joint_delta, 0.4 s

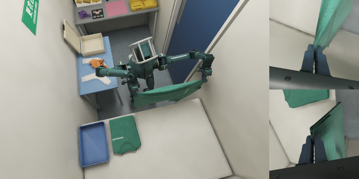R joints 155 37 -107 100 -59 92 -31, 401 -150 432, 45 0 -90, -90 0 -45, 4. L joints 153 70 -105 85 100 -110 -75, 403 461 434, 45 1 -89, -89 0 -45, 5. Torso joints 317. Base. Camera 813 -218 1505, -39 6 -92, 22 97 -3

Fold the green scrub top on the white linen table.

R444523479580487456542496 L478557441580501526518495 B500500500
